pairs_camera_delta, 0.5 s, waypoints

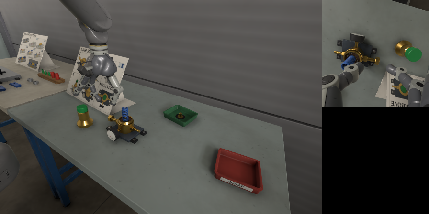R -224 -36 637, -6 87 49, -93 -23 30, 50, tips 0 -38 176, 30 119 162, 0 35 178, -30 125 157. Base. Camera 441, 5 -87 -49

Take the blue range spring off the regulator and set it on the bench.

position x=+77 y=+24 z=-5 rotation rx=-0.1 ry=+0.8 rz=+0.3 grip=+1 thumb thumb_x=+0 thumb_y=+0 thumb_z=+0 index index_x=+0 index_y=+5 index_z=-4 middle middle_x=+0 middle_y=+0 middle_z=+0 ring ring_x=+0 ring_y=-1 ring_z=+0 | base forward=+1 left=+0 turn_left=+0.0
